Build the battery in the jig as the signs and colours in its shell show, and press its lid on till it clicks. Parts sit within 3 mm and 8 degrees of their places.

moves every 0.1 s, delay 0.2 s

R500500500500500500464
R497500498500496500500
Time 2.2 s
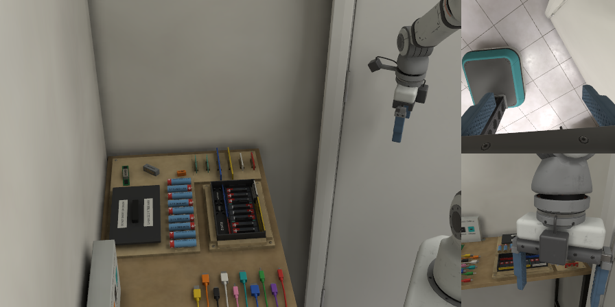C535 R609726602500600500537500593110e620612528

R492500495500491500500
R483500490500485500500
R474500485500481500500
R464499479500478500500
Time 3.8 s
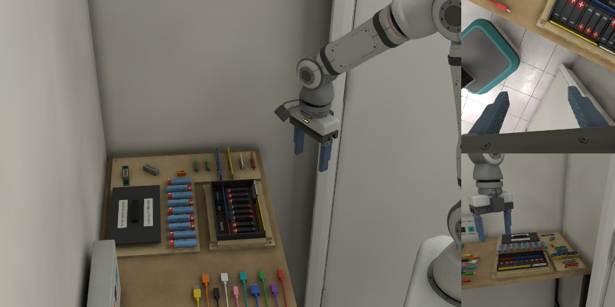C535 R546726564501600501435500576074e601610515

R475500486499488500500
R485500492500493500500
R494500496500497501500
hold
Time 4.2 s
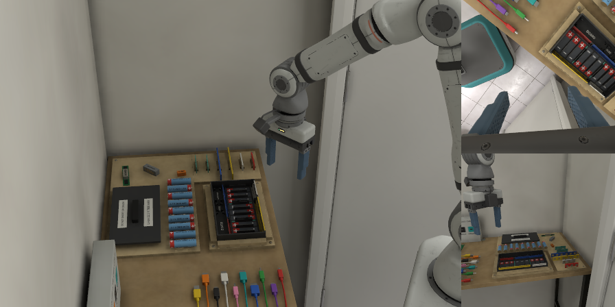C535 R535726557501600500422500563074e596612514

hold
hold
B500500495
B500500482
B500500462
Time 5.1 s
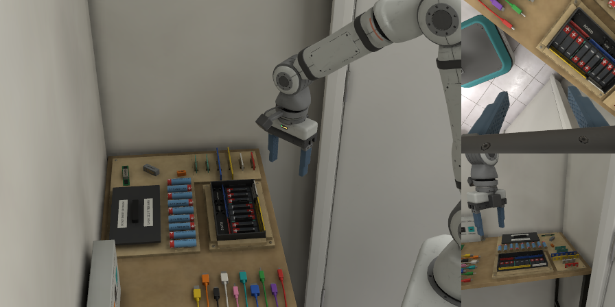C535 R540726565500600500427500568074e599612518

B500497410
B500496420
B501495438
B500494458
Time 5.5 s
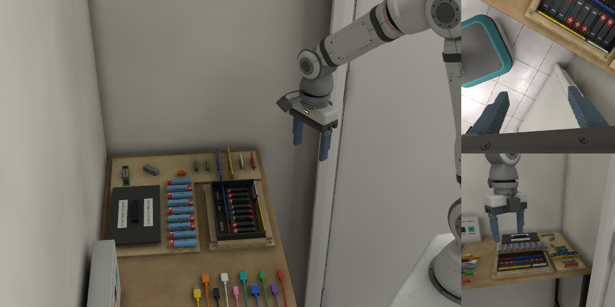C535 R555726581500600500440500580074e604612524

B503494477
R499500499 B510493489
R498500500 B520493499
R498501501 B529494511
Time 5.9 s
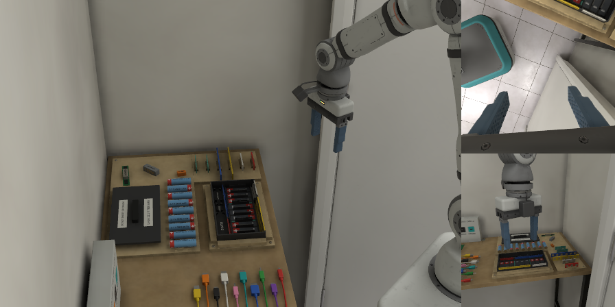C535 R563725588500600500447499585074e606612527

B537496522
B542497528
B546498533
R499500500 B549499538
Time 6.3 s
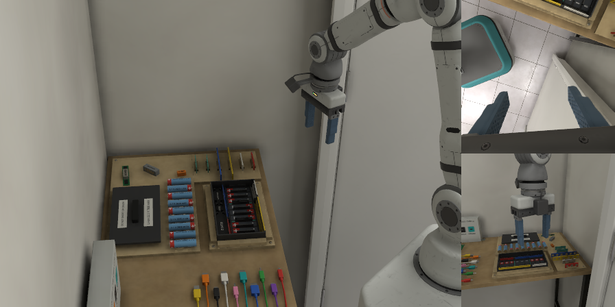C535 R555726598500600500450499586074e596612538

R499500499 B550500540
B548501540
B545502538
B540503534
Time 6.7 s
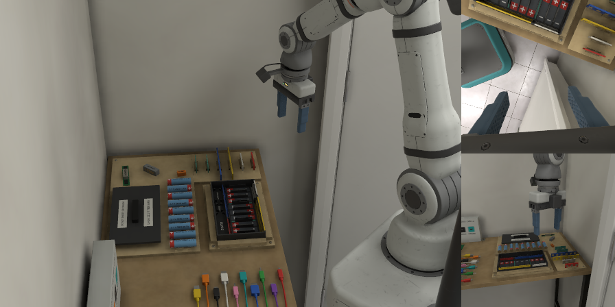C535 R537726610500600500447500585074e579612550

B533504530
B524505524
B515506517
R502499500
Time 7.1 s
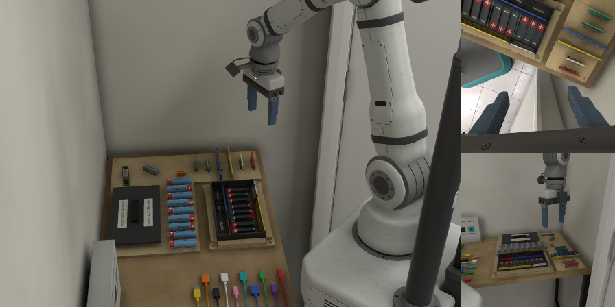C535 R521726616500600500443500582074e567612558

hold
R502499499500500500500
hold
hold
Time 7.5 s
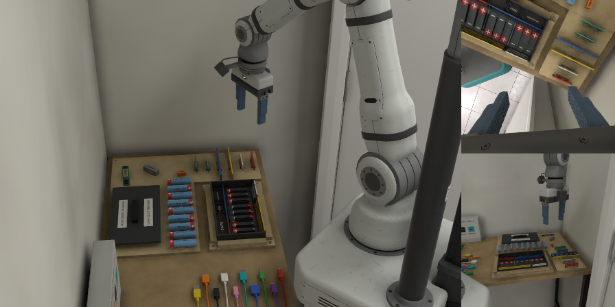C535 R518726617500600500441500581074e566612559

hold
R497502495500495500500 B500500500
R492505490500490500500
R486509481500486500500
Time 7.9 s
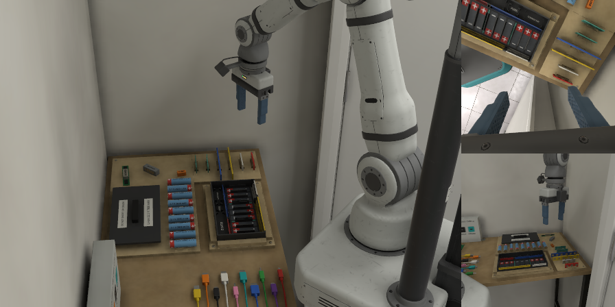C535 R517726616500600500441500581074e565612558

R482513473500483500500
R475518463500482500500
R469522456500482500500
R467524453500482501500
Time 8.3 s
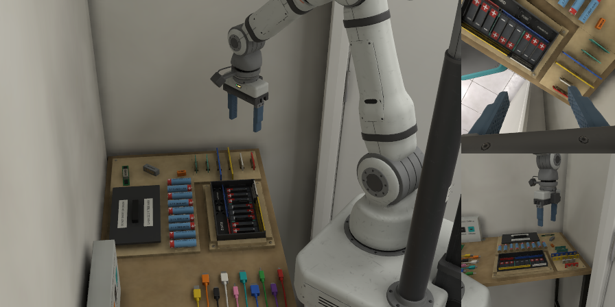C535 R511730607500600500425500566074e561612556

R467525453500482501500
R467525453500482500500
R466526453500481500500
R467527454499481500500
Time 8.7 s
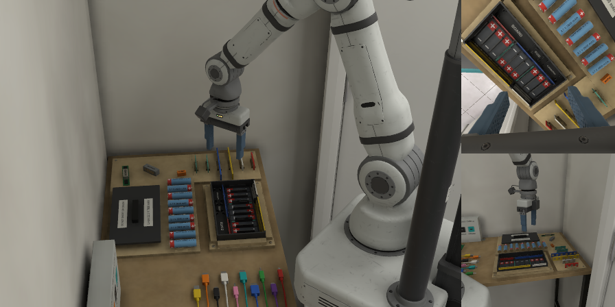C535 R498740588500600501410500544074e551615553

R468528454499482501500
R468530455500482501500
R469530457500482501500
R474529464500483500500
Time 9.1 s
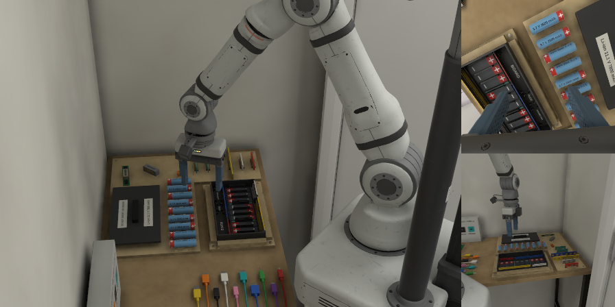C535 R485752568500600501402500518074e537621548

R480526473499485500500
R488521484499488500500
R493514492500491501500
R498507497500495501500
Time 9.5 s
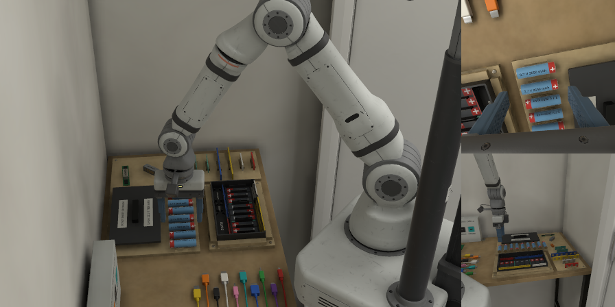C535 R475764554501600501400501495074e525628544

hold
hold
R500500500
R500501500
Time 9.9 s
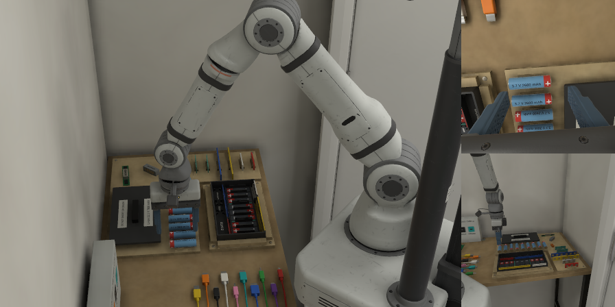C535 R474766553500600501401500488074e524629543

R502504500
R505507500
R506511499500501500500
R505513499
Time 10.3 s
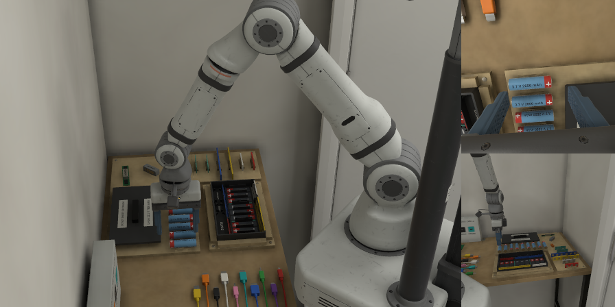C535 R475768553500600500401500488074e523630544

R504513500
R504510500
R502508500
R501507500
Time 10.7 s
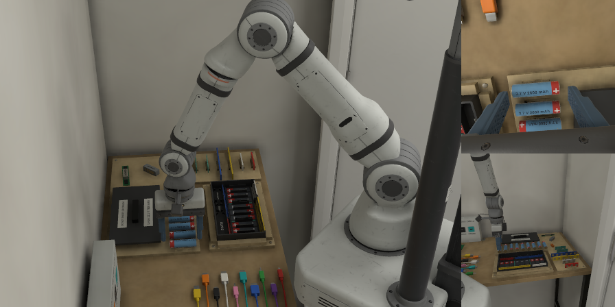C535 R477773553500600500401500489074e521632544

R500505500
hold
hold
hold
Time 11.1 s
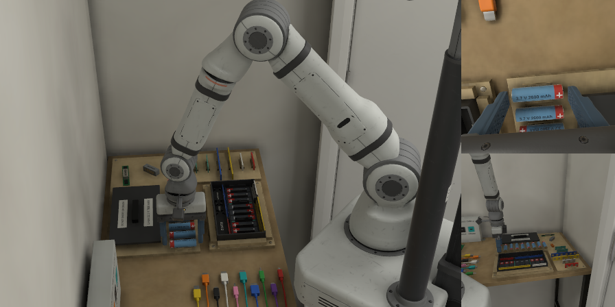C535 R477775553500600500401500489074e519634544

R500500500500500500460
R500500500500500500460
R500500500500500500460
R500500500500500500460
R500500500500500500490
R500500500500500500490
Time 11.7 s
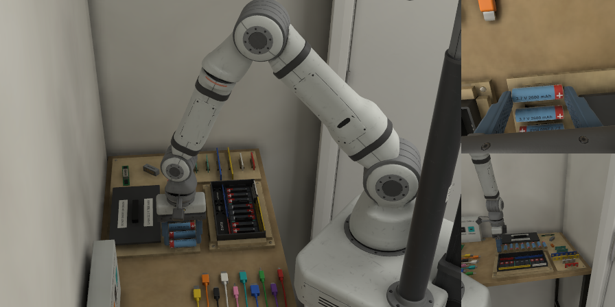C535 R477775553500600500401500489064e519634544

R500496500500500500490
R500490500
R505485501
R513482502
R525482505
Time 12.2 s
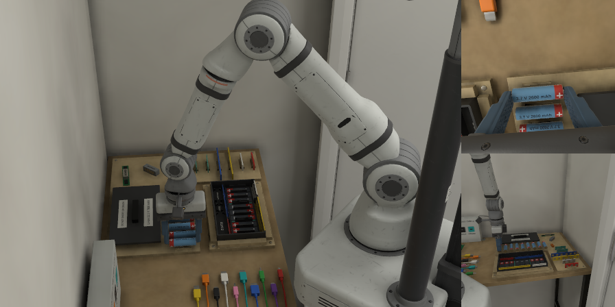C535 R477773553500600501401500489064e522631544

R538485508
R549490511
R555495512
R553499511
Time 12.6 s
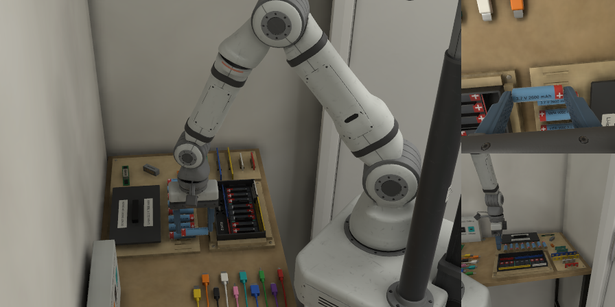C535 R489766555499600500401499489064e532623546

R544503509
R531505507
R518507504
R508506502
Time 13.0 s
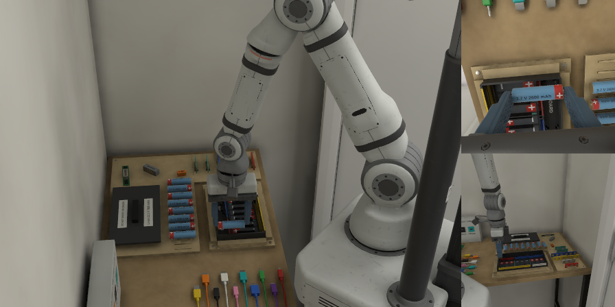C535 R509766560499600500401499489064e539620549

hold
hold
hold
R503505500
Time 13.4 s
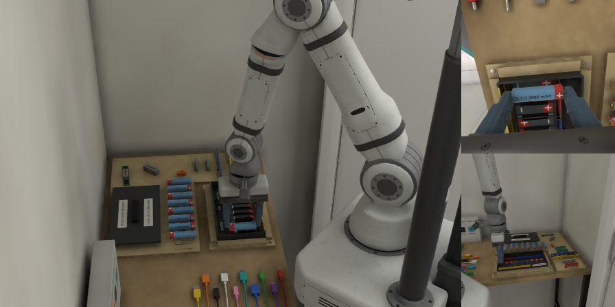C535 R513768561500600500401500489064e539620550

R505511501
R506512501
R506509501
R506506501
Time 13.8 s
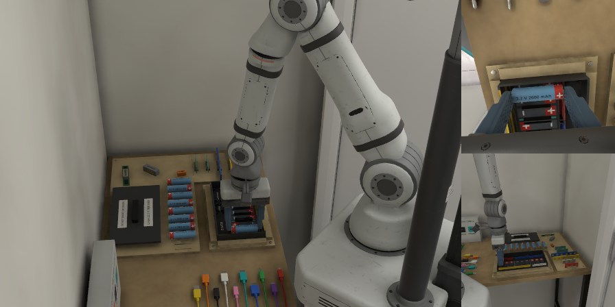C535 R514772561500600500401500489064e536623552

R504505501
R501506500
R500505499
hold
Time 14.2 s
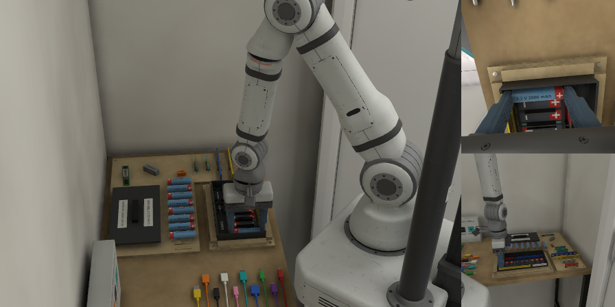C535 R515774561500600500401500489064e534624553

R499503499
hold
hold
R500503500500500500510
R500503500500500500504
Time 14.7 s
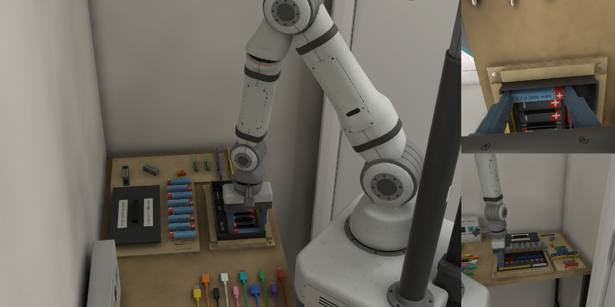C535 R515774561500600501401500489064e534624553

R499503500
R502503500
R502502500
R500500500
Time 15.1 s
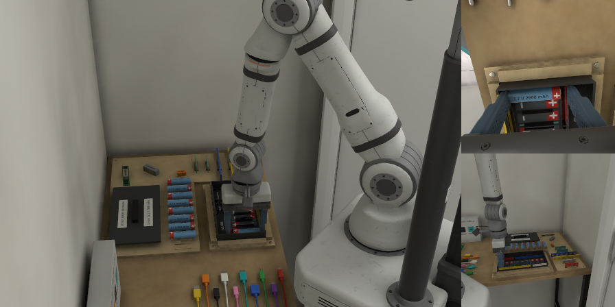C535 R515774561500600501401500489068e534624553

R500497500
R500492499
R495488499
R486487500
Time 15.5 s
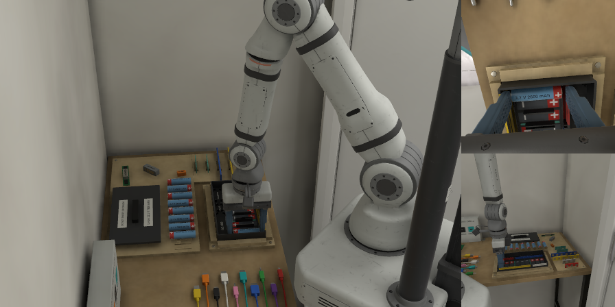C535 R515772561500600501401500489068e535623552

R472489500
R458493499
R448496499
R442499499
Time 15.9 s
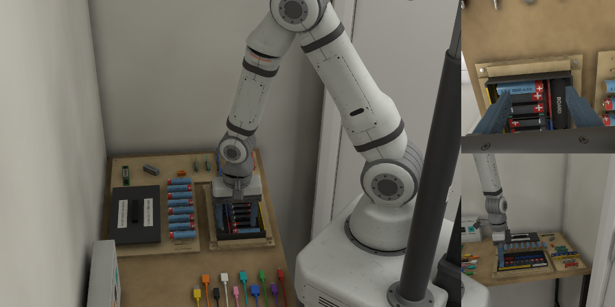C535 R504768561500600501401500489068e535622550

R445502500
R454504500
R467505500
R480506500
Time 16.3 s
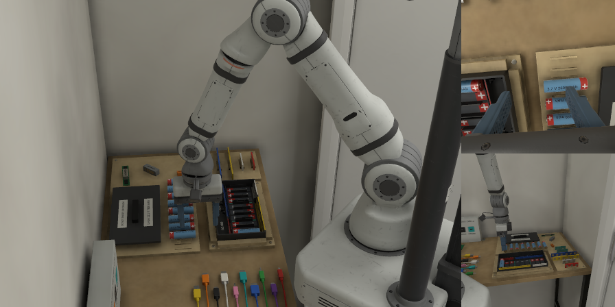C535 R482769561500600501401500489068e526629548

R490506500
hold
hold
hold
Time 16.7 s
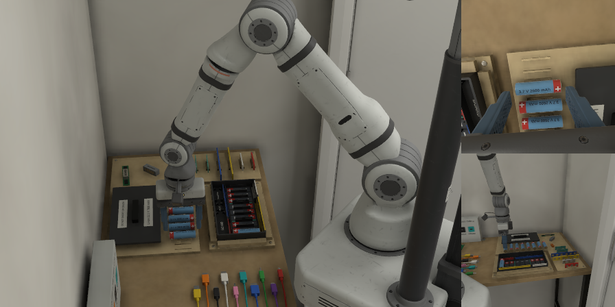C535 R476771561500600501401500489068e522632548

hold
R500505499500500500506
R500510499
R500512499
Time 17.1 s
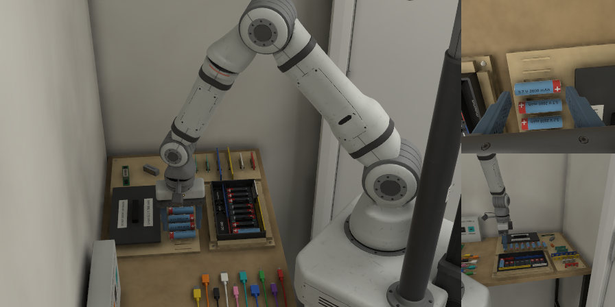C535 R476771560500600501401500489068e522632548

R500509500
R500505500
hold
hold
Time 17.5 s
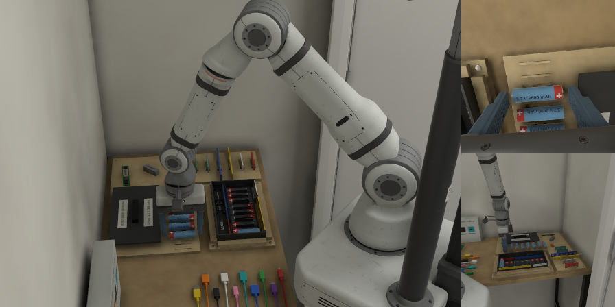C535 R476775560500600501401500489074e519635549

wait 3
R501500500500500500460
R501500500500500500460
R500500500500500500460
R500499500500500500460
R500499500500500500490
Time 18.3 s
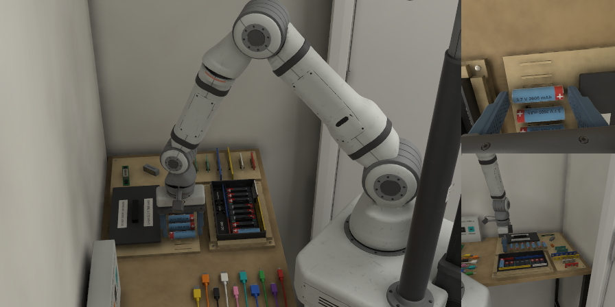C535 R476775560500600501401500489065e519635549

R500500500500500500490
R500497500500500500490
R500490500
R505484500
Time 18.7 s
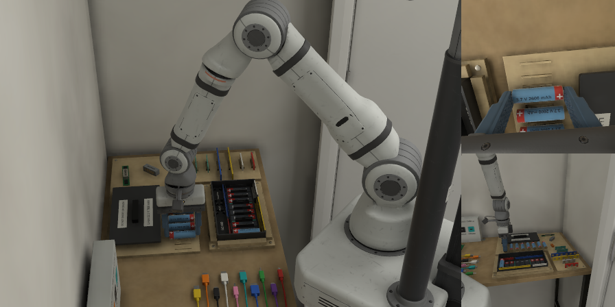C535 R476775560500600501401500489064e519634549

R513482502
R525483504
R539485506
R550489508
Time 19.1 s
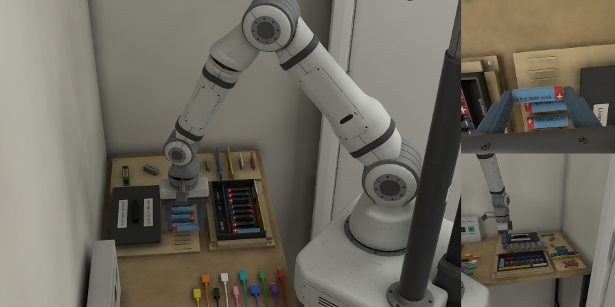C535 R481768561500600501401500489064e526628548

R555494509
R552499508
R544503507
R531505505
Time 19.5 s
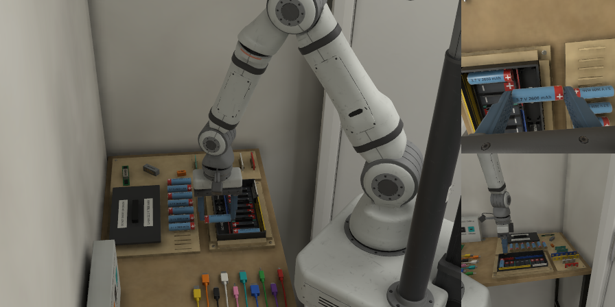C535 R503765565499600500401499489064e538621551

R518507503
R508506501
R503503501
hold
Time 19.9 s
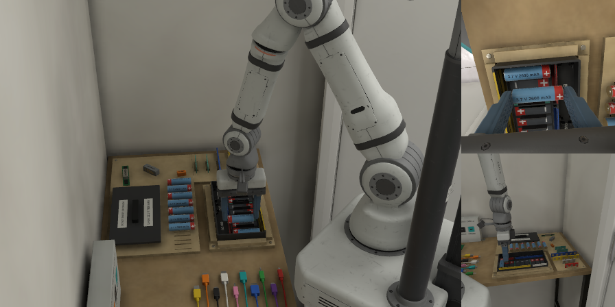C535 R512768566500600501401500489064e539621553

hold
hold
R503505500
R506510501
R507511501
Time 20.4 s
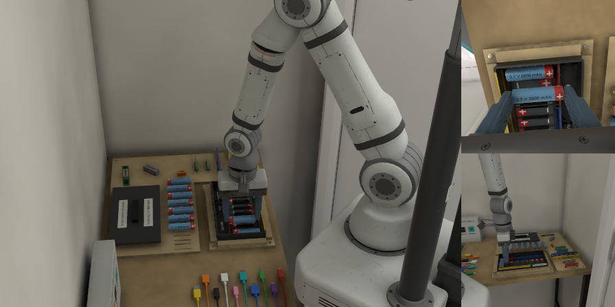C535 R512768566500600501401500489064e539621554

R506508500
R505506500
R503506501
R502506500
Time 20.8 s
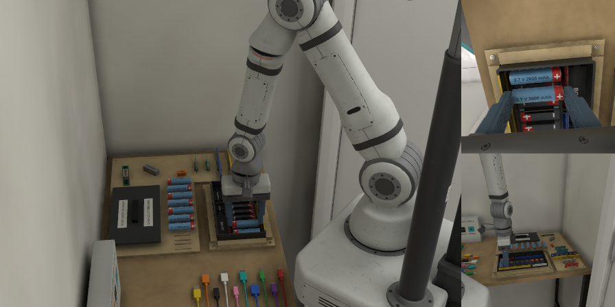C535 R515772567500600501401500489064e536623556

R501504500
R500503500
hold
hold
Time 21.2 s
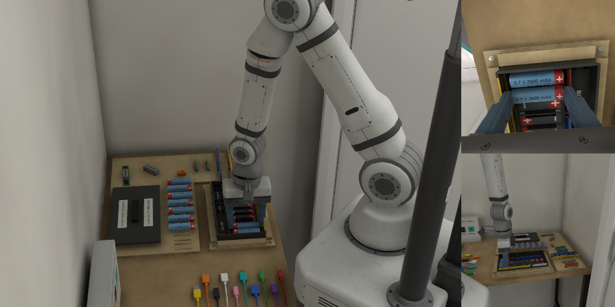C535 R515774567500600501401500489064e535624557

R500502500500500500510
R500502500500500500504
hold
R502501501
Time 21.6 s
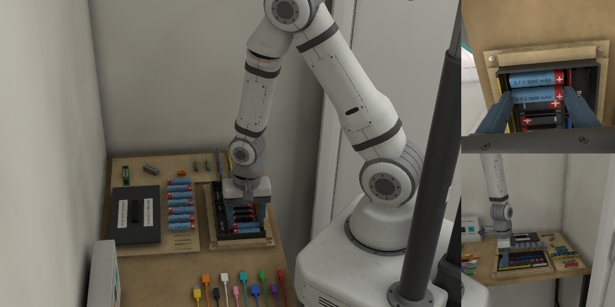C535 R515774567500600501401500489065e535624556

R500500501
R500499501
R501495500
R501490500
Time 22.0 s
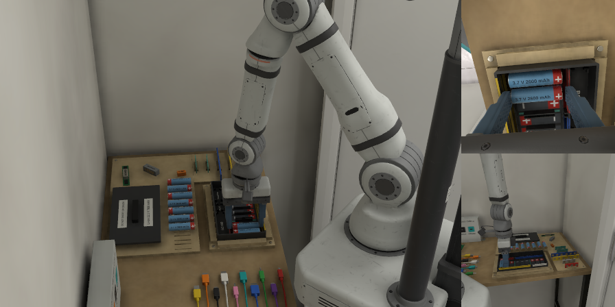C535 R514774567500600500401500489068e535624557

R497488502
R490489505
R479490509
R468493513
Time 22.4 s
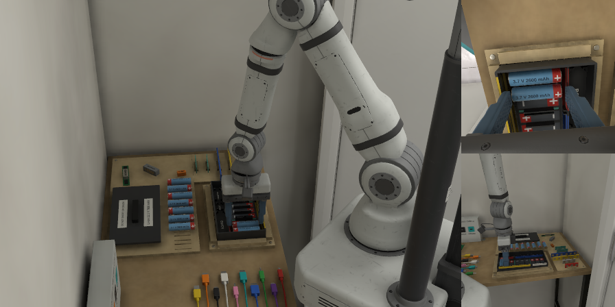C535 R513770567500600501401500489068e538622555

R459495517
R453497520
R451499521
R451502521
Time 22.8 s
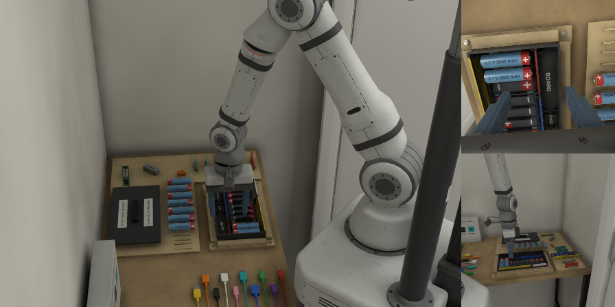C535 R499767573500600501401500489068e534625556

R456503518
R464504515
R475505511500501501500
R486506507
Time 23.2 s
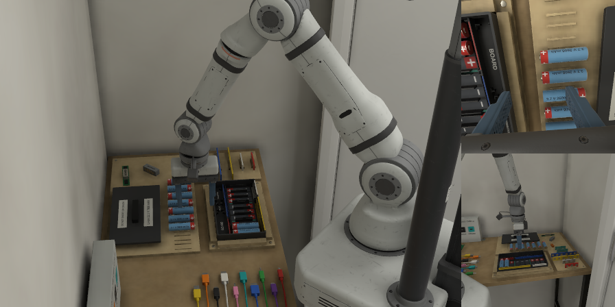C535 R480768581500600500401500489068e525633560

R493505503
hold
hold
hold
